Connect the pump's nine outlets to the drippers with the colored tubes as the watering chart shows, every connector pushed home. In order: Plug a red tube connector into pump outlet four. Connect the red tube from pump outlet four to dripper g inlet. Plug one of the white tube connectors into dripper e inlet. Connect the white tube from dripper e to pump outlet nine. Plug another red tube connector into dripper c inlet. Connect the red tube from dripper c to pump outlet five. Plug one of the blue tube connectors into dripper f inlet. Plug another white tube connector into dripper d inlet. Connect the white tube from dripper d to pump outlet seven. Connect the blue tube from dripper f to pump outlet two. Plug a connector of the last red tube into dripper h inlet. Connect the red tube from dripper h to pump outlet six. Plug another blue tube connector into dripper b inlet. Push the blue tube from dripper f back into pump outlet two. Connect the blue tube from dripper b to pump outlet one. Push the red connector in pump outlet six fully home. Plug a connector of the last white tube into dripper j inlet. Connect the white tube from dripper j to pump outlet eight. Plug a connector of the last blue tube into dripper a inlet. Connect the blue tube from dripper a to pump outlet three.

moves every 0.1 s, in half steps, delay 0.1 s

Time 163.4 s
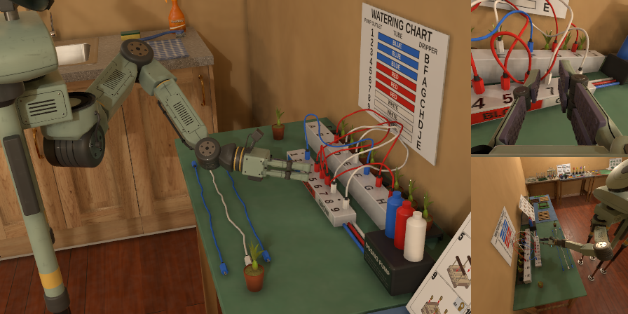C526 R532651550596514474476483404024e422594620

R474468497507536514500
R471462500512534513500
R464456505516532513500
R460454508520530514500
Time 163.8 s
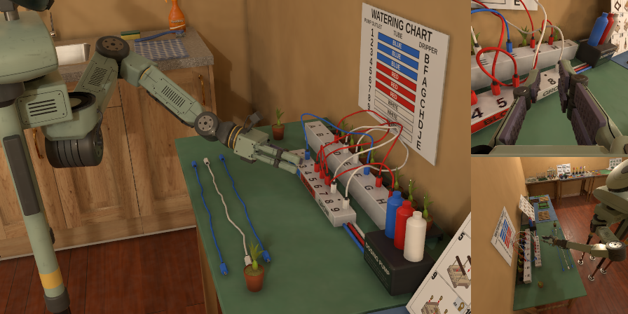C526 R527645549586524454457485411024e406592622

R456450514522530513500
R450444516522530513500
R443442521522528513500
R438438526524526511500
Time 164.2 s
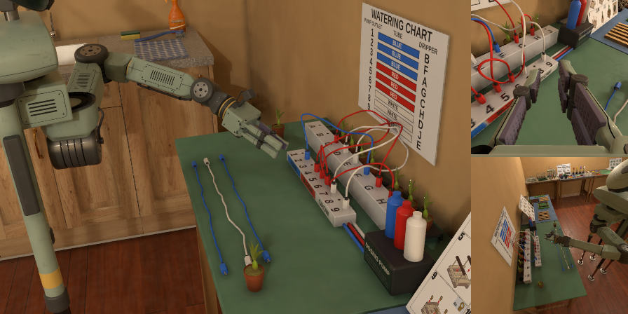C526 R517635551571540442440492421024e392596624

R432440531524526513500
R427440538526528513500
R421442545523528515500
R420448553523528515500
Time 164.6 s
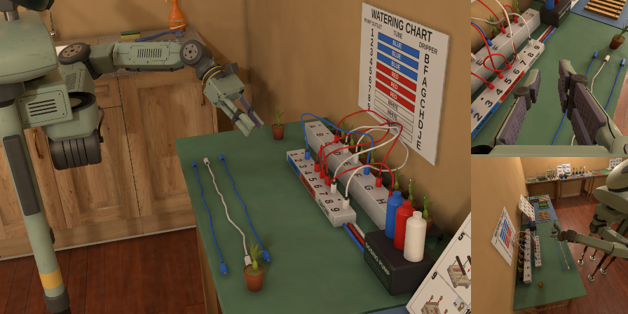C526 R500620560553560440424500435024e382595622

R423458560523526515500e476476487
R423466566523526517500e480472486
R429480569523526517500e490478490
R436494575525526517500e498478491
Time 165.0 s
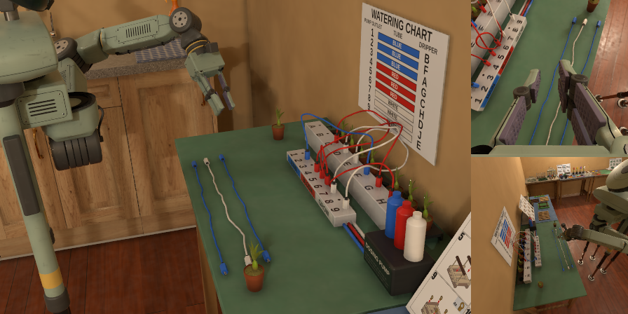C526 R485613571536573443415501447024e376590619

R450510578527524518500e506478493
R460524578527524516500e511482496
R472538576530522514500
R485548573530520512500
